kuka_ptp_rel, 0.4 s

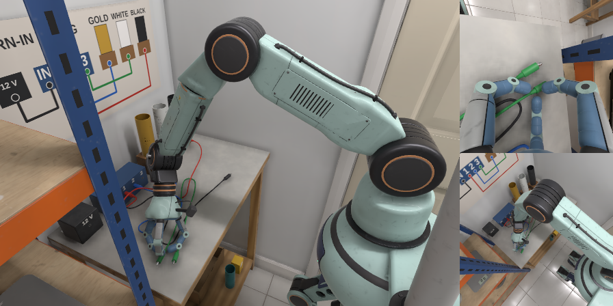R joints -7 49 96 -132 -52 94, 427 212 9, -27 57 -78, 61 72 32, 20, tips 0 -18 132, 16 9 132, -16 10 133. Torso joints 276. Base. Camera 92 530 627, 35 -74 -57, -91 -42 0

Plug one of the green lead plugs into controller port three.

PTP_REL {A1 0.00, A2 0.08, A3 -0.12, A4 -0.05, A5 -0.02, A6 0.07}
GRIP(9.5)
SET_thumb({thumb_x 0.0, thumb_y 6.4, thumb_z 0.5})
SET_index({index_x -4.1, index_y -3.1, index_z 0.1})
SET_middle({middle_x 5.2, middle_y -2.9, middle_z 0.0})
